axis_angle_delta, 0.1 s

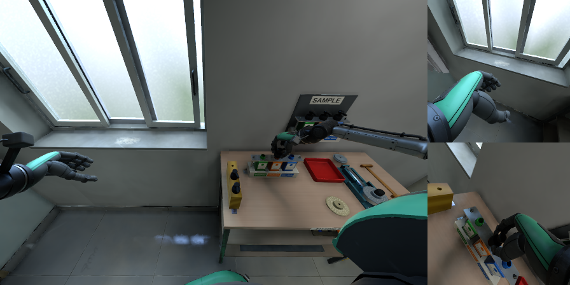R 460 -446 142, -1 0 -100, 99 17 -1, 23, tips 14 27 124, 24 65 125, 6 66 125, -10 43 56, -22 41 51. L 467 254 254, 25 -51 -82, -91 -42 -1, 64, tips 15 -7 124, 21 -86 125, 4 -86 126, -12 -87 121, -28 -89 109. Base. Camera 102 -24 600, 72 -22 -65, -28 -96 1

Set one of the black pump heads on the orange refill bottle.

right position: 0.0 0.0 -0.3; gripper: 0.8; thumb: 0.2 1.9 -0.6; index: -0.1 -1.0 -0.3; middle: 0.0 -0.9 -0.3; ring: 0.0 0.0 0.0; little: 0.1 -0.1 0.1
left position: 0.0 0.0 0.0; gripper: 6.4; thumb: 0.0 0.0 0.0; index: 0.0 0.0 0.0; middle: 0.0 0.0 0.0; ring: 0.0 0.1 0.0; little: 0.0 0.0 0.0
base: 0.0 0.0 0.0
